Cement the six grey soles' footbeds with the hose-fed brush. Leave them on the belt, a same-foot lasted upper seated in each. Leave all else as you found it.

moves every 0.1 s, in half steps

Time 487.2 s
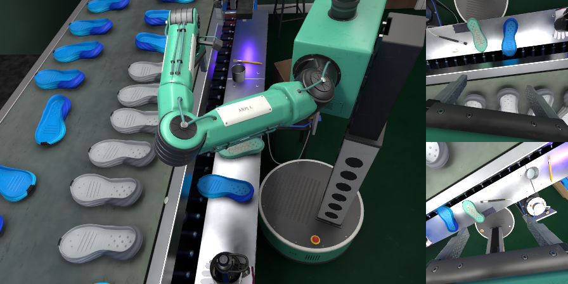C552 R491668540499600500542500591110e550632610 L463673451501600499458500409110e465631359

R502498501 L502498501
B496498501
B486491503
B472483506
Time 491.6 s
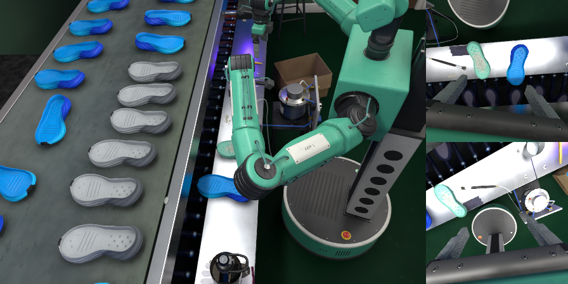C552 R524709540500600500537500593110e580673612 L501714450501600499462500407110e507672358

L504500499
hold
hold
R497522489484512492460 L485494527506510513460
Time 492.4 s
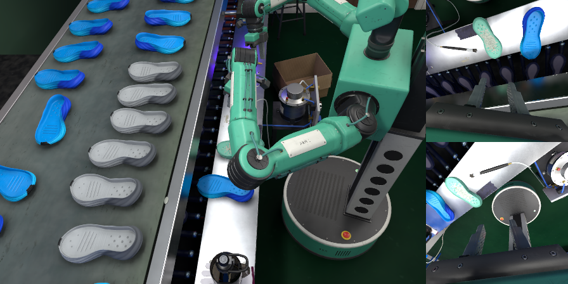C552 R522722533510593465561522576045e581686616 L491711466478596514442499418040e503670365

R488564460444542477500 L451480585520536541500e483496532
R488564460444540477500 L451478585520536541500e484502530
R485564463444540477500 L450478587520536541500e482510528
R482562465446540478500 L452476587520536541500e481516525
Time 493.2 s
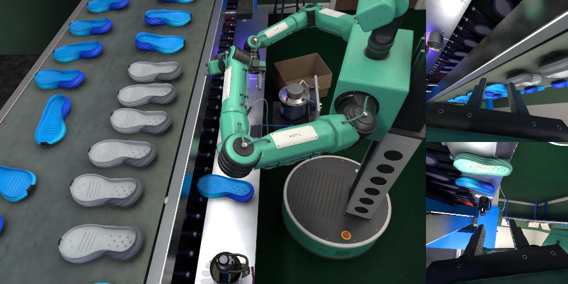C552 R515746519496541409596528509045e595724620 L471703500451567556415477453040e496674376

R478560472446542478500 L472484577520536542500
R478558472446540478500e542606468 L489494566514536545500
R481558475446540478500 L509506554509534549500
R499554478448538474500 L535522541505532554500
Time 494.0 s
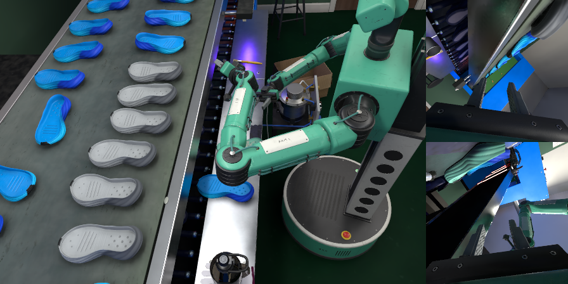C552 R520770512450482416584468457045e625764605 L483712521455521587443419490040e491693382

R617532503457514458500 L576546519497528560500
R625530504458512456500 L576544519497528560500
R628534503458510456500 L578550520497530560500
R625534504460510457500 L578548520499530561500
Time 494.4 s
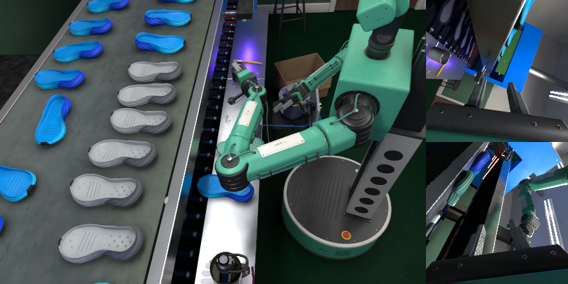C552 R546777513436477427564431465045e654765601 L499722525469507595481402501040e490705384

R625534504460512457500 L578548520499530561500e501552517
R625534504458512456500e616456480 L578550518497528560500
R625536504457512458500e602446484 L577550517497528560500
R625536504457510458500 L573552516495530559500
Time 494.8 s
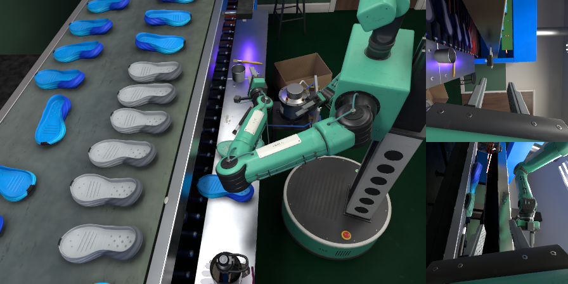C552 R572785515423479440536408486045e680756597 L515733529488499599525403502040e490715388

R627538505460510457500 L563552513494532557500
R627538505460512457500 L546552507490532554500
R625540504459512459500 L528554499487532551500
R618542512458512461500 L503554491484532547500
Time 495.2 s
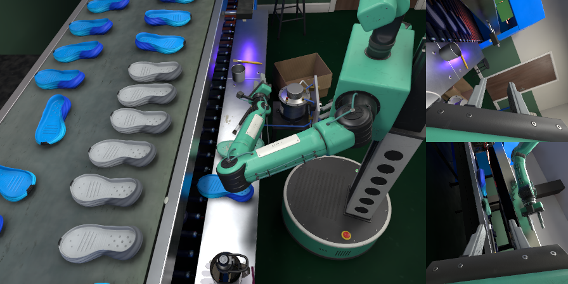C552 R598793517413489452506401513045e695742595 L523744530511506599560420499040e490718390

R609546526457510465500 L484556484479532544500
R595552544455512470500e504472514 L469556479475532542500
R580558563455514477500 L464556475473532542500
R565564583456516485500 L463558473472532539500
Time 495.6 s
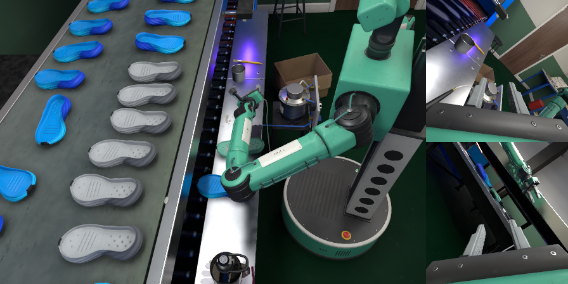C552 R615803525408494462490409540045e697735598 L518755527526526593579438495040e494724385

R554568596454516491500 L465556473474532540500
R548572603454516493500 L464556475473532542500
R547572606454518493500 L462556475473532542500
R547574606456518492500 L460556474473532542500
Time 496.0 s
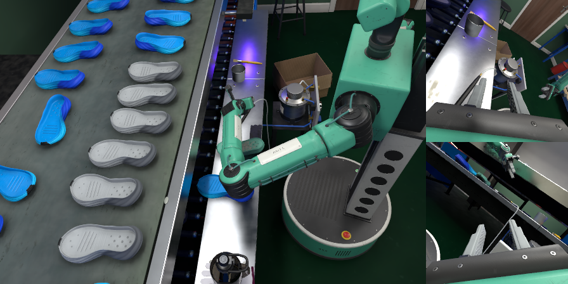C552 R627819549403489478491430571045e697739596 L509769521535555576592465482040e492723387

R547574606456518492500 L459556471474532540500
R545574606454518493500 L459556471474532540500
R545574606454518493500e486546478 L458554473473532542500
R547574606454518491500 L458554473473532542500
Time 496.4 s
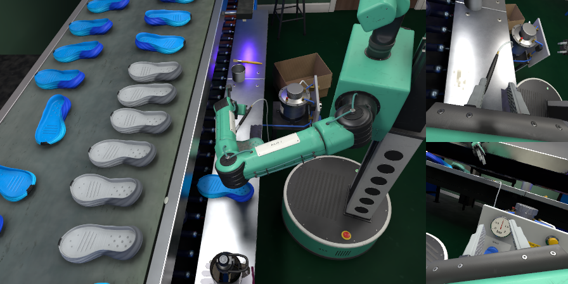C552 R637835572401490493498457590045e695747591 L500781516532577555593487465040e489717394

R547574606454518491500 L460550474477530539500
R545576606454518493500 L467538478482522530500
R543574603456518494500 L478524484487514519500
R538568593460516493500 L490510492494508511500
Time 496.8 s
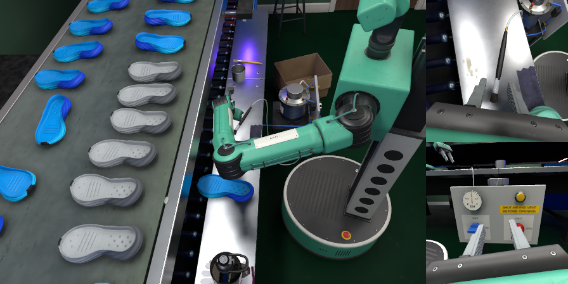C552 R646849591400495506507484599045e692758584 L493788512524588542588499453040e488714399

R531556578466514493500
R516534546479508495500
R503514516
hold
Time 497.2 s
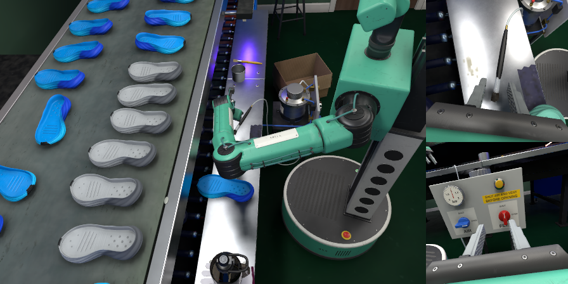C552 R650856602401500512512500599045e687766579 L493788512523588541587500451040e487713400

hold
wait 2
L501498496
hold
hold
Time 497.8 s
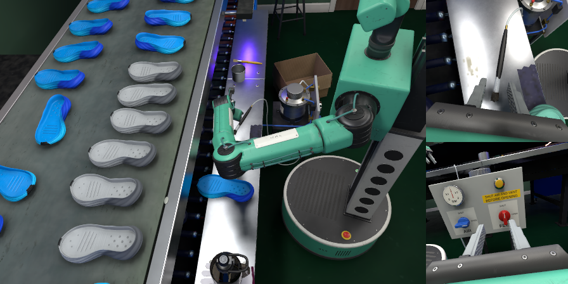C552 R650857602401500512512500599045e687766579 L493788512523588541587500451040e488713400

hold
R468512508
R434526520
R413534528
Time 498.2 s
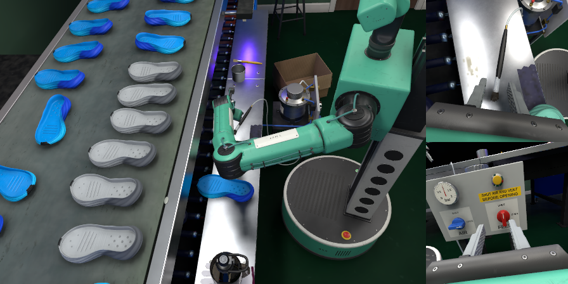C552 R641860604401500512512500599045e684769579 L493788512523588541587500451040e488713400

R410534531500502500500
R411528525
R422520520
R439512513e463512511
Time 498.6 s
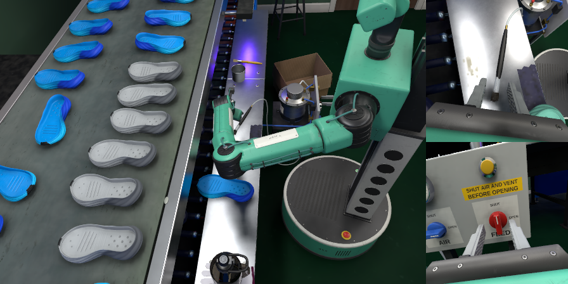C552 R623866609401500513513500599045e673776579 L493788512523588541587500451040e488713400

R455504508500500500460e475504513
R471500505500500500460
R485498501500500500460
R494498500500500500476
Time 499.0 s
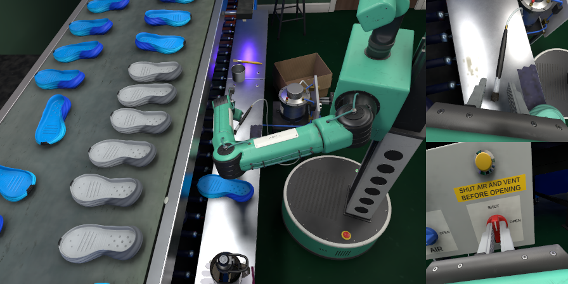C552 R618866610401500513513501599012e670776581 L493788512523588541587500451040e488713400

hold
hold
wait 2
R498498499472500503500 L508526503
R498498499441500508500 L513552504
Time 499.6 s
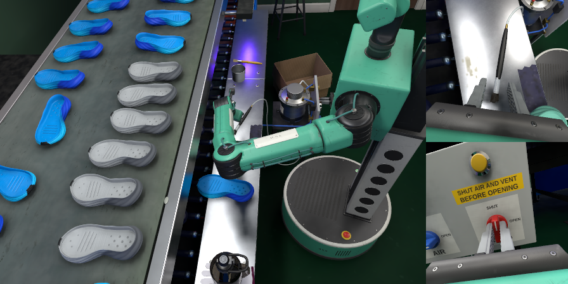C552 R618866610401500513513513598012e669776581 L494792512523588541587500451040e488714400

R498498499418500511500 L513566504
R498498499408500511500 L505560504500500500500
R498498499403500512500 L504552501e503524516
R499498497403500512500 L503538499500500500460
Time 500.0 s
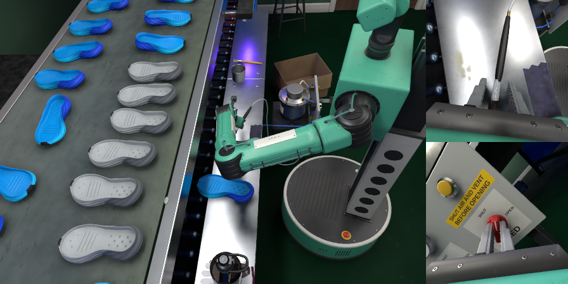C552 R618866611401500513509570571012e669776581 L495804513523588541587500451039e489721403

R499496497403500512500 L503522497
R497496497403500512500 L501510498
R497496497410500510500
R497496497425500509500
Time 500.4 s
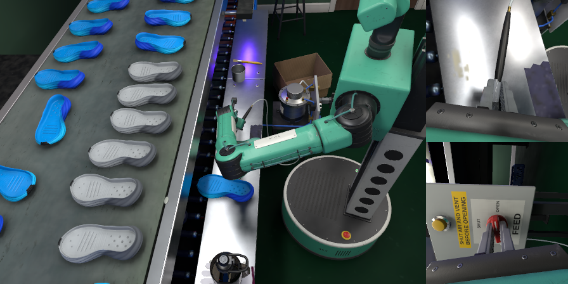C552 R618867611401500513502599514012e668776582 L496805513523588540587499451014e489722404

R497494497454500506500
R497494497480500502500
hold
hold
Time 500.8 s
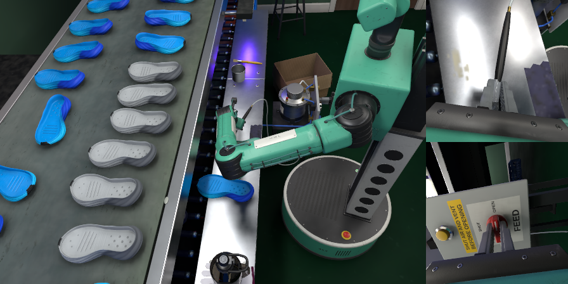C552 R618867611401500513500600500012e668776582 L496805513524588540587499451014e489722404

R497494497500500500538
hold
hold
hold
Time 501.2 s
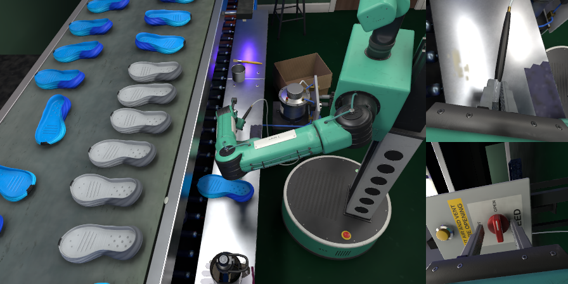C552 R618866610401500513500600500050e668776582 L496805513524588541587499451014e489722404

R504500499
R518498496
R536496493498500499500
R556486491494502498500e527480509
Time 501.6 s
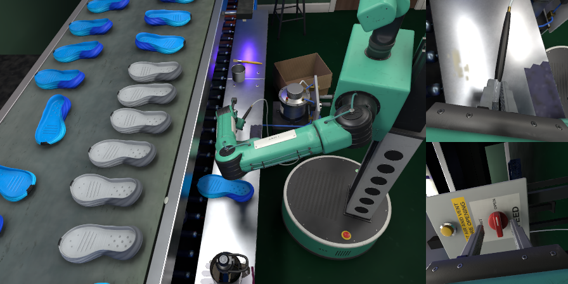C552 R621866610401500513500600499050e670776581 L496805513524588541587499451014e489722404

R566470491489504496500
R558446490479504493500
R546426490471506492500
R537406489461508489500
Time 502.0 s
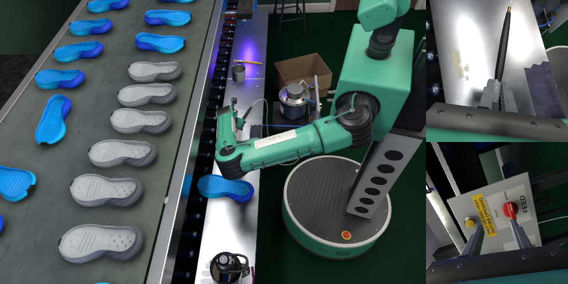C552 R634854608402508517505598482050e682760591 L496805513523588541587499451014e489722404

R536390487453510489500
R537378485449510487500
R537376483448510487500
R526382479451508490500
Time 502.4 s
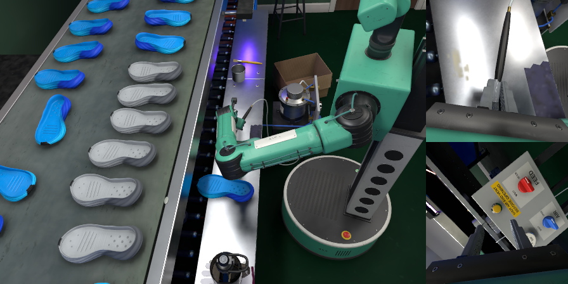C552 R641833605404523518511587451050e686729610 L496805513523588541587499451014e489722404

R507392473458504494500
R480406464466498499500
R454422455475492506500
R426438444484486511500
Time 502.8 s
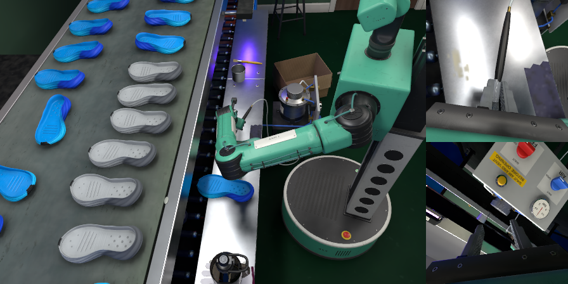C552 R636812597405528510514570430050e677709620 L496805513524588541587499451014e489722404

R403450436490482518500
R390456432495480521500
R386460430497478522500
R386460430497478520500
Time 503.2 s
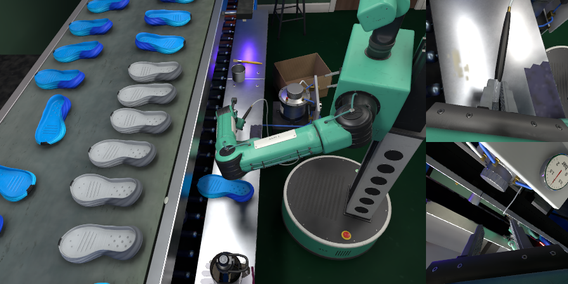C552 R614803583401515495514569429050e675708621 L496805513524588541587499451014e489722404

R386460430497478520500
R387460428497476522500
R387460428497476522500
R386462430497478520500
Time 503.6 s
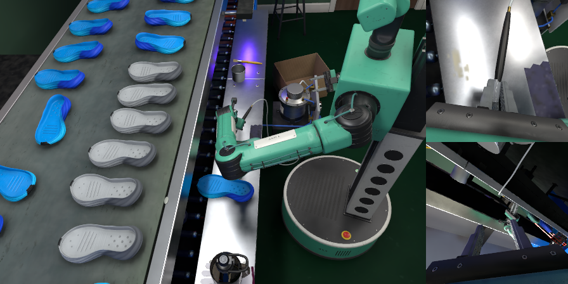C552 R590795568402500479515569430050e676715619 L496805513524588541587499451014e489722404

R386464432497478516500
R385466434497478508500 L499500497
R385472440497478495500e476550496 L499494497
R382480448496478480500 L499486497
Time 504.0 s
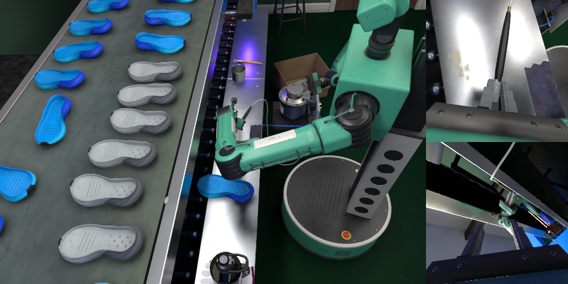C552 R566788556407497464525568431050e674727617 L495805513523588541587500451014e489722404

R380488456496480461500 L501474498
R382494463498480449500 L503468499
R387496464498480442500 L503468499
R389498467497480440500e428580489 L503472499
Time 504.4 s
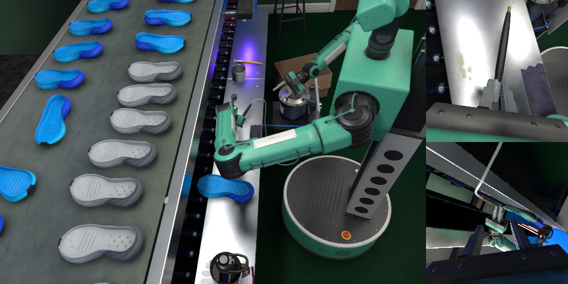C552 R542787547418529451557551435050e666736617 L496799513523588541587500451014e488719403

R389496467496480435500e393588487 L501476498
R386494470499480434500 L501482498
R388492469499480434500
R400492471499480441500 L501496498
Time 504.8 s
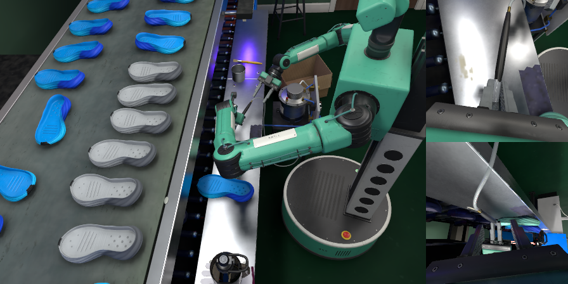C552 R519786541447559439582517445050e638753614 L495797513523588541587500451014e488717403

R422492474499484451500
R449492483501490466500
R478494490501496484500
R497498497
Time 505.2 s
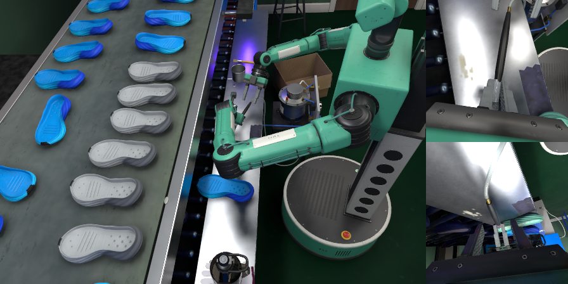C552 R509785538464568436587500451050e615755610 L495797513523588541587500451014e488717402

R502500501500500500500
R502500501
hold
hold
hold
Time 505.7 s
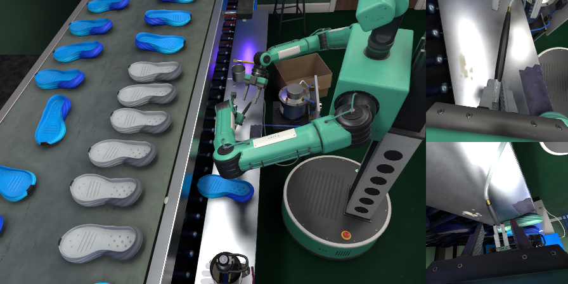C552 R509785538464568436587500451050e615755610 L495797513523588541587500451014e488717402

R504496499
hold
hold
hold
